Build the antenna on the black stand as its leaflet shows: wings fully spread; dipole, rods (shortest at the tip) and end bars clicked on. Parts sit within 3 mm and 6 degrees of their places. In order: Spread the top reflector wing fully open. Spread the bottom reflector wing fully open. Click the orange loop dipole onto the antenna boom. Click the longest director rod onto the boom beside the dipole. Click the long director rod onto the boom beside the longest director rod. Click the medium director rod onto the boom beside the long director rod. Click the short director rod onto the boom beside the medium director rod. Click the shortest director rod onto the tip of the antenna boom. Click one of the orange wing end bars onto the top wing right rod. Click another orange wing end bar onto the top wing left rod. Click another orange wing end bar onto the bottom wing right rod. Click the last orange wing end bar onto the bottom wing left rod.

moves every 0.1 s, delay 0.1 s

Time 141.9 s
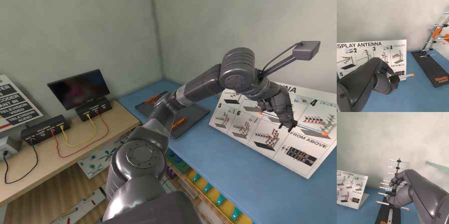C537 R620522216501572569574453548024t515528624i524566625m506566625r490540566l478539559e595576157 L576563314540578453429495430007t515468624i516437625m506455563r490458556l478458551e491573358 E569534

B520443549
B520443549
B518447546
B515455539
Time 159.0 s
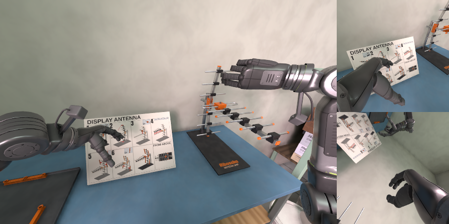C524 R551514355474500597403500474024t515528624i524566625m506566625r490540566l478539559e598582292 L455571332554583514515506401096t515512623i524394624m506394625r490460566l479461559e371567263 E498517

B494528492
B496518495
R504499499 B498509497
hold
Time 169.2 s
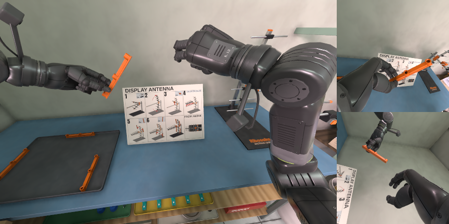C536 R512519338479529594415448497028t515526624i524568625m506568625r490540566l478539559e581583290 L457538339584554508517490402007t514464624i524442625m507441625r490457556l478458551e372560274 E509529

L556498505500500493500
L555497505500500493500
L554497505500500493500
L554498505500500493500t501488496e533502533
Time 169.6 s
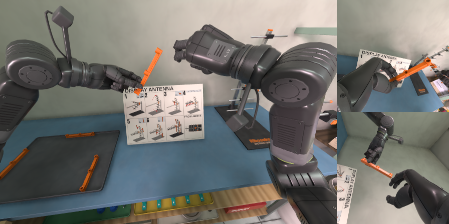C536 R512519338479529593415448497028t515526624i524568625m506568625r490540566l478539559e581583290 L478537342588546508515488402007t514464624i524442625m507441625r490457556l478458551e382562288 E509529

L549498504500500494500t502487496i499506498m499506497e531500528
L537498502501500496500t502488496
L523498501501500497500t502487496
Lt501488496m500505498
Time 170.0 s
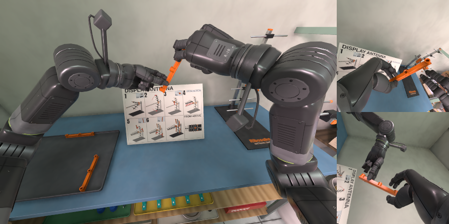C536 R512519338479529593415448497028t515526624i524568625m506568625r490540566l478539559e580583290 L497536343592539507513487402007t515464624i524442625m506442625r490457556l478458551e395563300 E509529

L501499499t501489496i499505498
Lt501489497
R501499499
L501499499
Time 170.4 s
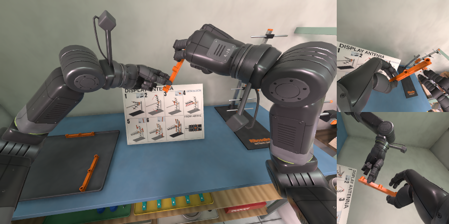C536 R512519338479529593415448497028t515526624i524568625m506568625r490540566l478539559e580583290 L498536344592538508514487402007t515464624i524442625m506441625r490457556l478458551e397563301 E509529

hold
R502499499
R502499499
hold
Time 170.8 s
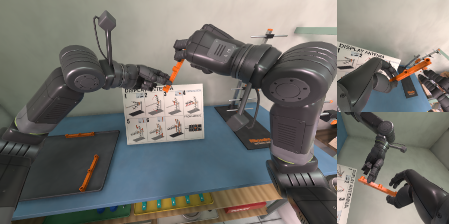C536 R512519338479529593415448497028t515526624i524568625m506568625r490540566l478539559e580583290 L498536344592538508514487402007t515464624i524442625m506441625r490457556l478458551e397563301 E509529

hold
R495499506500503497500e503491502
R490500514500505495500t500504500i500497500m500497500e505483504
R492502515500504496500t500506500i500495500m500495500e503489503
R496504514i500495500m500495500
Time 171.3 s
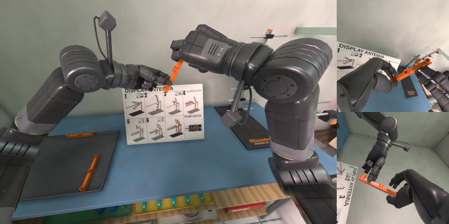C536 R510519341484530594413451500026t515526624i524568625m506568625r490540566l478539559e581579291 L498536344592538508514487402007t515464624i524442625m506441625r490457556l478458551e396563301 E509529

R499502508t500505500i500495500m500495500
Rt500504500i500495500m500495500
Rt500504500i500495500m500495500
Rt500501500i500499500m500499500
